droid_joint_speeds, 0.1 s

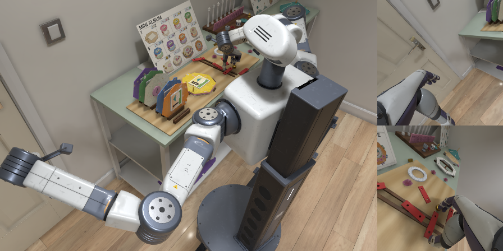R joints 108 45 -121 106 71 -95 135, 539 -312 55, 0 0 -100, 25 -97 0, 69, tips 15 5 124, 24 89 126, 7 89 125, -10 41 66, -22 39 60. L joints 84 124 -68 86 114 -78 -37, 229 703 223, 0 0 -100, -100 0 0, 96, tips 15 12 123, 21 -106 124, 4 -106 125, -13 -107 122, -28 -104 102. Torso joints 575. Base. Camera -374 631 925, 55 -41 -72, -58 -81 1

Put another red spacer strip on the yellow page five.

[-0.13, 0.00, -0.03, -0.02, -0.11, 0.08, 0.06, 0.36, -0.001, 0.069, 0.010, 0.000, -0.032, 0.000, 0.001, -0.051, 0.001, 0.000, 0.000, 0.000, 0.000, 0.000, 0.000, 0.00, 0.00, 0.00, 0.00, 0.00, 0.00, 0.00, 0.00, 0.000, 0.000, 0.000, 0.000, 0.000, 0.000, 0.000, 0.000, 0.000, 0.000, 0.000, 0.000, 0.000, 0.000, 0.000, 0.000, 0.000, 0.000, 0.00]
